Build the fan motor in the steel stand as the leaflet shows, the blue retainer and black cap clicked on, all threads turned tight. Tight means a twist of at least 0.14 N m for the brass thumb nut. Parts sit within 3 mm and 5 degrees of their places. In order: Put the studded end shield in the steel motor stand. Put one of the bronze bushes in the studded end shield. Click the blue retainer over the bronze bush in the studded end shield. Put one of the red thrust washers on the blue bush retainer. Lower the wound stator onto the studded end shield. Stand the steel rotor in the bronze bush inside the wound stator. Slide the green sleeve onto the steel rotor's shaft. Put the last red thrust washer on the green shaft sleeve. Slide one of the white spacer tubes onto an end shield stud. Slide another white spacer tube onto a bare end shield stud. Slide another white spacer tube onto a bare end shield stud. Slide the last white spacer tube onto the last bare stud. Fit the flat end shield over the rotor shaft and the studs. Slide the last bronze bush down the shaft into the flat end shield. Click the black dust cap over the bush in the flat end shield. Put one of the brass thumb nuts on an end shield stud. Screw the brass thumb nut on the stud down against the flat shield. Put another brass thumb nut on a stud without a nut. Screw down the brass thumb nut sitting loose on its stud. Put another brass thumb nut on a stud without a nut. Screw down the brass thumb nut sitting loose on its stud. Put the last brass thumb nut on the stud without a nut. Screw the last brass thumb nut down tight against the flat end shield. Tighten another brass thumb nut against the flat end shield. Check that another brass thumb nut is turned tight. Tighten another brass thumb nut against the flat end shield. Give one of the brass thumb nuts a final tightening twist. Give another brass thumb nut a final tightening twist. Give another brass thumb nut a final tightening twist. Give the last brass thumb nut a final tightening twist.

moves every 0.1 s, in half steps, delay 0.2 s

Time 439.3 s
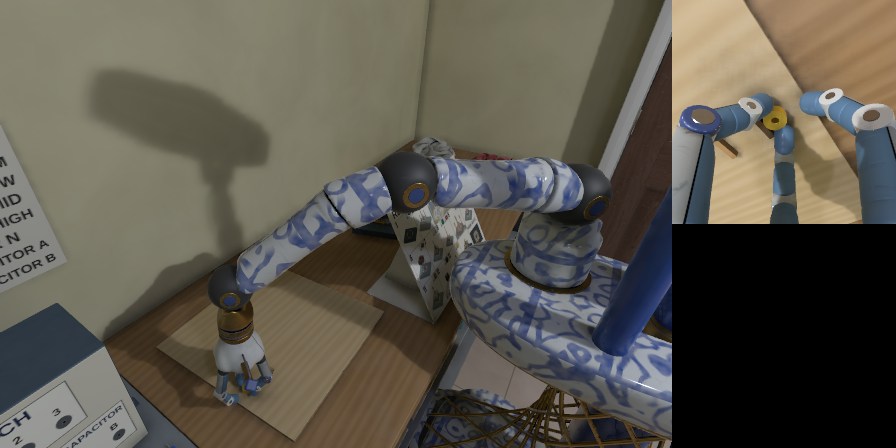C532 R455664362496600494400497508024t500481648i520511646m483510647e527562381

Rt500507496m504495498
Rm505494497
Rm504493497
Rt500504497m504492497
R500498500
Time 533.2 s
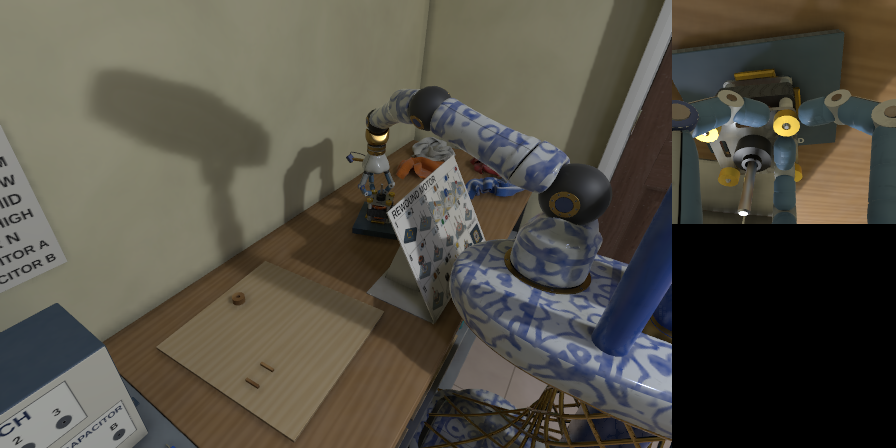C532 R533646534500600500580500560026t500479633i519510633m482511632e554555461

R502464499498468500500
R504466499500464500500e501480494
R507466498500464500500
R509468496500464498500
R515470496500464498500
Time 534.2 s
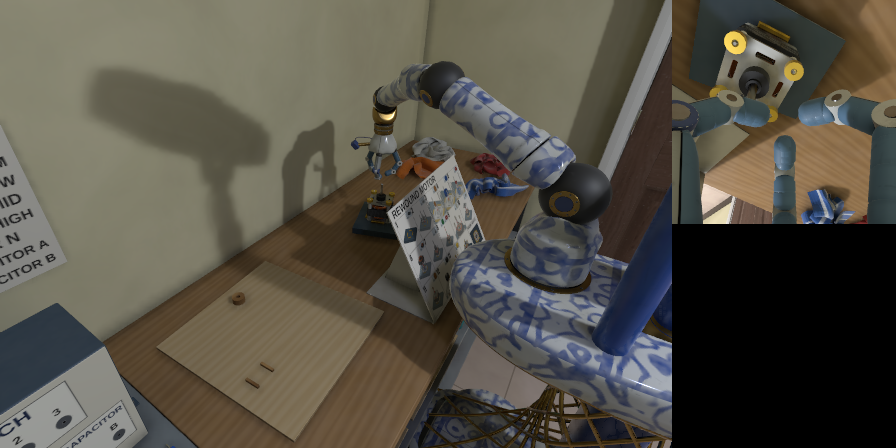C532 R539629533500600500533500595026t500479633i519510633m482511632e558541458

R527514492498464500500
R522522493500464500500
R516526494500464500500
R511530497500464498500
R507534498500466498500
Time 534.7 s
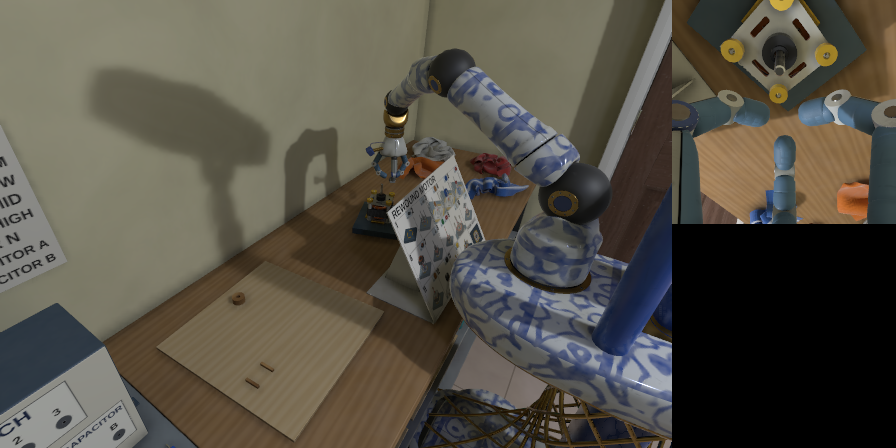C532 R546632530499600500497500600026t500479633i519510633m482511632e562536457

R502532499500474500500
R500528500500482500500
R500518500
hold
hold
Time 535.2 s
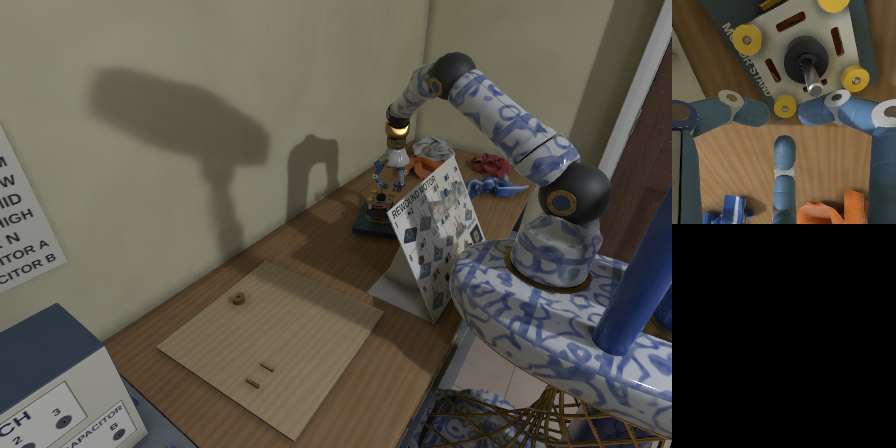C532 R548640530500600500469500595026t500479633i519510633m482511632e563538460

hold
R502512500500502500500
R502524500
R500522500500502500500
R500512500
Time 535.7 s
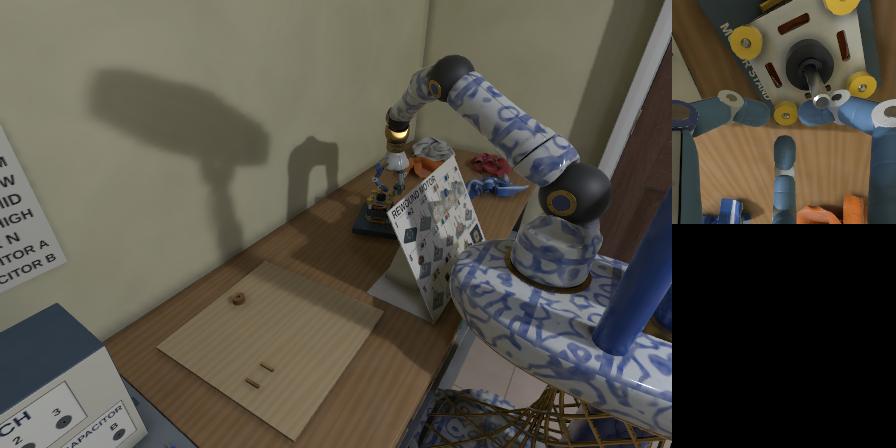C532 R548643530500600500469500595026t500479633i519510633m482511632e563539460

hold
R500500500
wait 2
Rt500505500i495498500m504497500
hold
Rt500505500i495498500
Rt500504500i495497500m504497500
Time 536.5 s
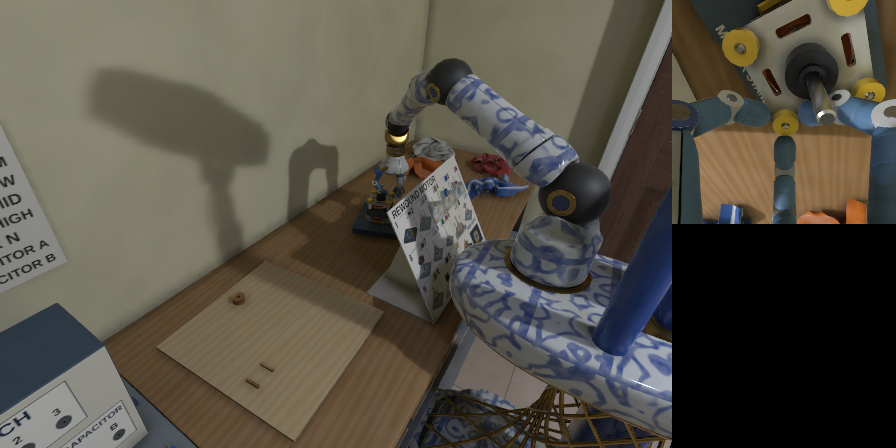C532 R548646530500600500470500595024t500480633i518510633m483510632e563541461

Rt500504500i495497500m499500500
Rt500499499i499499499m501499499
Rt500506495i489494491m511494492
Rt500513489i481489482m520488483
Rt500512491i482490484m519490485
hold
Rt500513491i481489483m520489484
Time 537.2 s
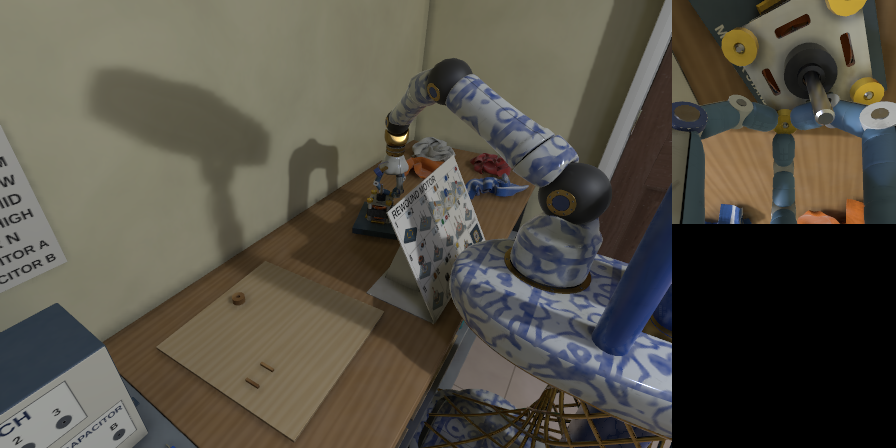C532 R548646530500600500470500595014t500486632i513507633m486508632e563541461

Ri480489482m520489483
Rm521488482
Rt500514490i479488481
Ri479488480m522488481
R500500500500508500500t500515489i478488479m523487480
R500500500500524500500
R500500498500532500500i477488478m523487479
R500500498500532500500t500516488i475488476m523486478
R500500498500528500500i474488475m522485477
R500500498500518500500t500517487i472488474
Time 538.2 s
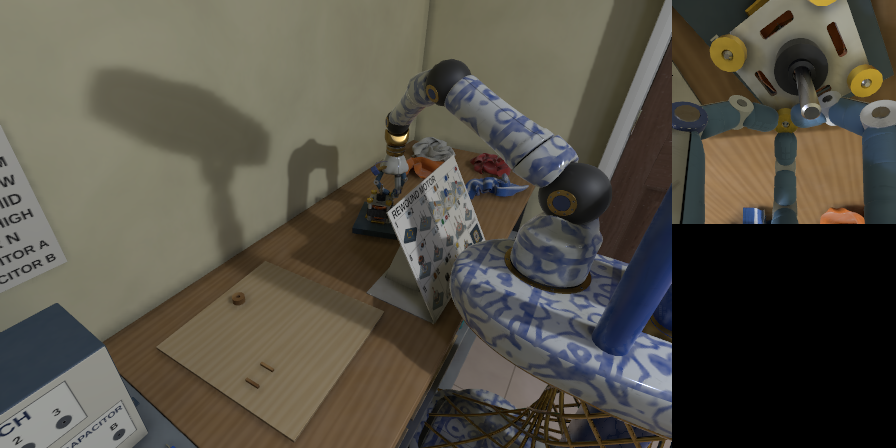C532 R548645530500600500487500599014t500486632i515506633m488509632e562541461

R500500498500512500500m522484476
R499500498500510500500
R499500498500508500500
R499500498500508500500i471490473m522482475
R500500498500510500500
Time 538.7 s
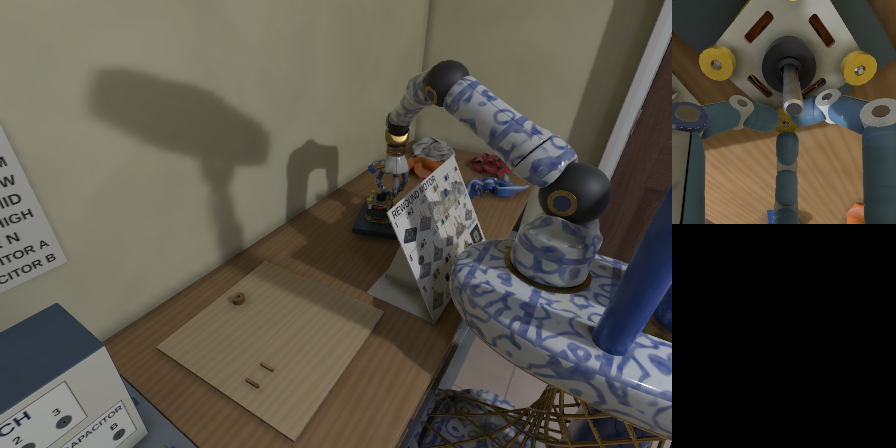C532 R548645530500600500501500600014t500487632i516505633m488510632e561542461

R500500498500510500500
R499500498500508500500i470492473
R499500498500508500500
R499500498498510500500
R500500498498510500500
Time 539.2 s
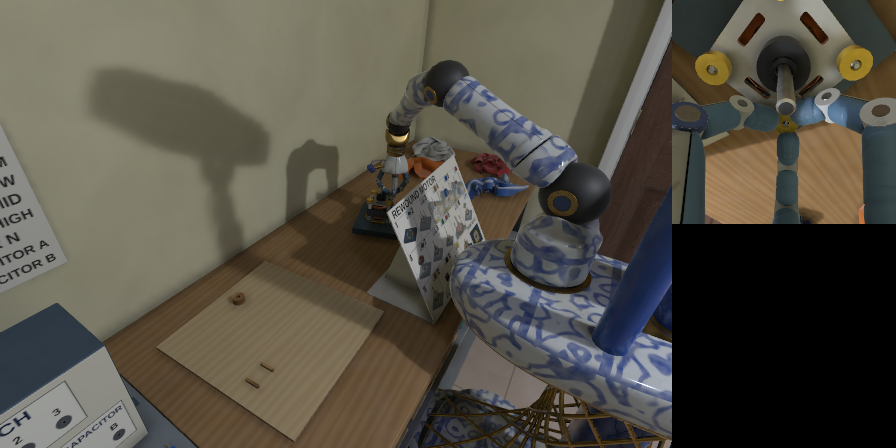C532 R548645530500600500509500600014t500487632i516504633m489511632e561541460

R500500498500510500500i469493473m521480475
R500500498500510498500
R499500498500510500500e491506496
R500500498500510500500i468494472m521479475
R500500498500510500500
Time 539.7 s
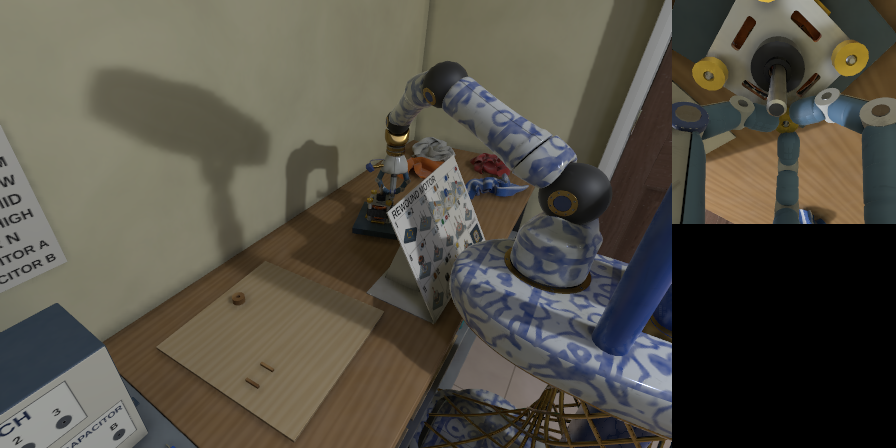C532 R548645530500600500517500599014t500487632i516504633m489511632e560542460

R500500498500510500500
R500500498500508500500t500516488i468495472m521478474
R500500498500510500500
R500500498500510500500
R500500498500510500500
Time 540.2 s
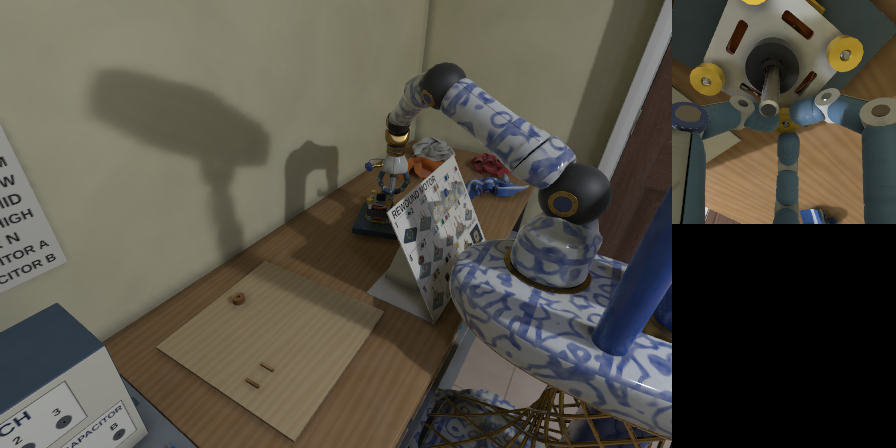C532 R548645530500600500524500597014t500487632i516504633m488511632e559543459

R500500498498510500500t501516488i467496471m521477473
R500500498498510500500
R500500498500510500500
R500500498500510500500
R500500498500510500500
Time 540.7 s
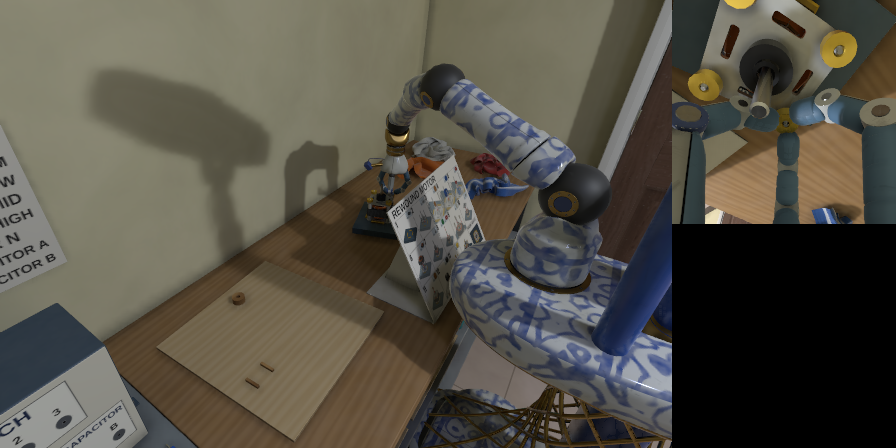C532 R548645530500600500532500595014t500487632i516504633m488511632e559543459

R500500498500510500500t501516489i466497471m520476473
R500500498500510500500
R500502498500510500500
R500502498500508500500
Rt501515489i466498470m520475473
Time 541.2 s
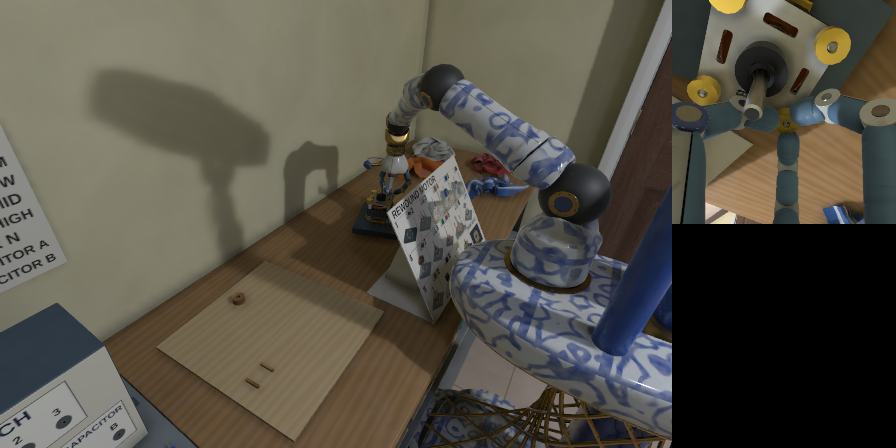C532 R548645530500600500538500592014t500487632i516505633m488511633e558543459

hold
hold
hold
Rt501515489i466499470m519475473
hold
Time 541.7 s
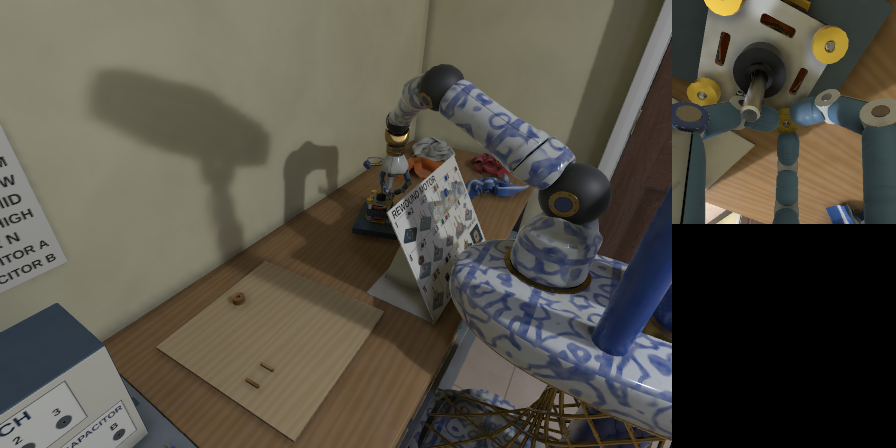C532 R548645530500600500541500591014t500487632i515505633m488511633e558543459

hold
Rt501508495i479496485m512485488
Rt500499500i500499500m501500500
Ri501500500m500501500
Rt500498500i502501500m499501500
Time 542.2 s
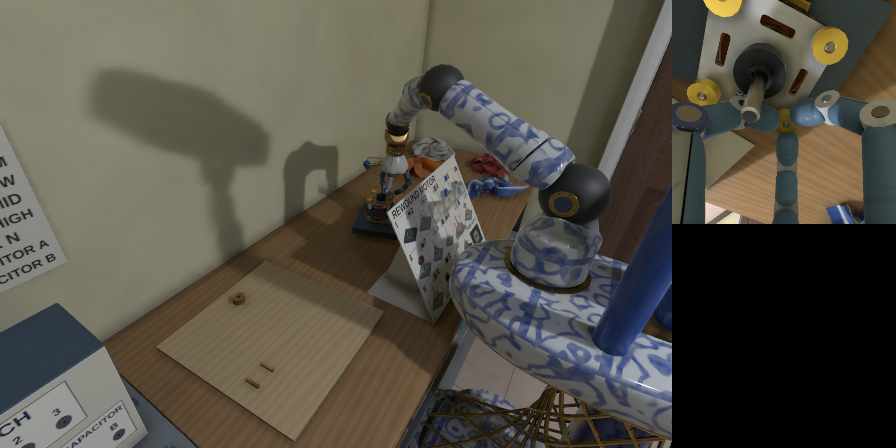C532 R548645530500600500541500591014t500487632i515505633m488510633e558543459

Rt500497500i502501500m498501500
R502500500t500497500i503502500m497501500
Rt500495500i504504499m494501500
Rt500495500i502504499m496500500
Rt500496501i500503500m497499500
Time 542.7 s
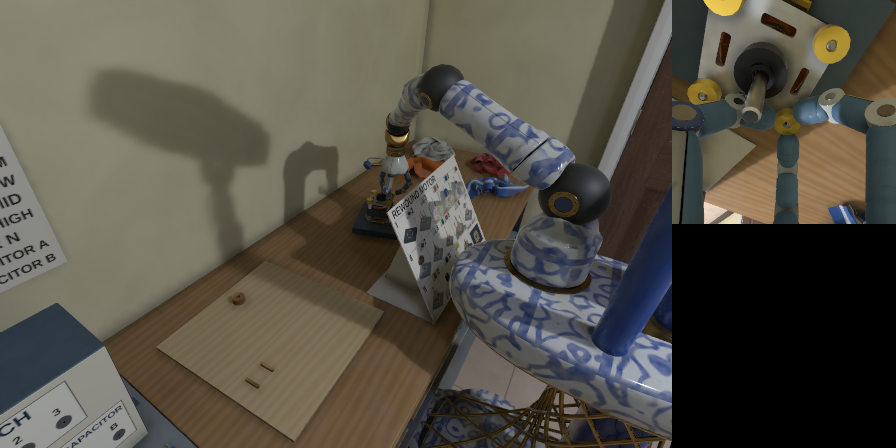C532 R548646530500600500541500591020t500484632i518507633m486512632e558543459

hold
hold
Rm500499500
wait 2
R500482500500496500500
R500466500500490500500
R500464498500480500500
